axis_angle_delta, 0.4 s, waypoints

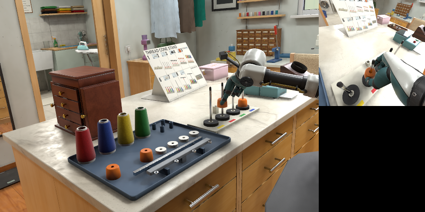R 503 -556 91, 44 18 -88, 37 -93 0, 19, tips 15 23 124, 15 69 125, 7 45 63, -10 43 56, -22 41 51. Base. Camera 65 473 416, 56 -77 -29, -82 -57 -7

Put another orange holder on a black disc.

position: 0.0 0.0 -4.1; rotation: -0.53 -0.75 -0.40 0.2; gripper: 0.5; thumb: 0.1 1.4 -0.3; index: 0.2 -1.4 -0.4; middle: 0.0 0.0 0.0; ring: 0.0 0.0 0.0; little: 0.0 0.0 0.0
base: 0.0 0.0 0.0
